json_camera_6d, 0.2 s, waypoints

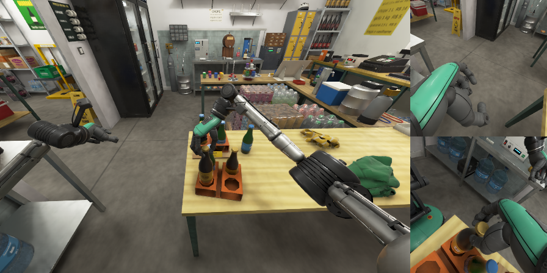R 4 59 506, 7 90 44, -95 19 -25, 20, tips 16 30 124, 24 62 125, 7 68 125, -10 43 56, -22 41 51. L -371 0 561, 41 30 86, 77 39 -50, 25, tips 17 -19 106, 17 -75 107, 6 -44 74, -10 -40 66, -21 -39 59. Base. Camera 592, 0 -79 -61
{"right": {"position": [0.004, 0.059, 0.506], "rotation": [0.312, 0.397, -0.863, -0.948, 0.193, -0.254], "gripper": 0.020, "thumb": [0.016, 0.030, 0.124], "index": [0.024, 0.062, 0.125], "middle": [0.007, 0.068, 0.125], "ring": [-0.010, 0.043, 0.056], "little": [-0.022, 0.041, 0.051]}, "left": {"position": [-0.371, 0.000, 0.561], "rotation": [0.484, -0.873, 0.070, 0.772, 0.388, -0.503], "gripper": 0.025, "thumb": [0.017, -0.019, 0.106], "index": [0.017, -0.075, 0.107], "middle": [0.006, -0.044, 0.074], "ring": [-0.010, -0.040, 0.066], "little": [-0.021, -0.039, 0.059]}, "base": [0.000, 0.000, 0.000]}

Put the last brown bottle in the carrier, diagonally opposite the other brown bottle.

{"right": {"position": [0.004, 0.061, 0.513], "rotation": [0.311, 0.398, -0.863, -0.948, 0.192, -0.253], "gripper": 0.005, "thumb": [0.021, 0.063, 0.109], "index": [0.021, 0.045, 0.119], "middle": [0.006, 0.050, 0.117], "ring": [-0.010, 0.043, 0.055], "little": [-0.022, 0.041, 0.051]}, "left": {"position": [-0.371, 0.000, 0.562], "rotation": [0.484, -0.872, 0.065, 0.772, 0.392, -0.500], "gripper": 0.025, "thumb": [0.016, -0.019, 0.106], "index": [0.017, -0.076, 0.107], "middle": [0.006, -0.044, 0.074], "ring": [-0.010, -0.040, 0.066], "little": [-0.021, -0.039, 0.059]}, "base": [0.000, 0.000, 0.000]}
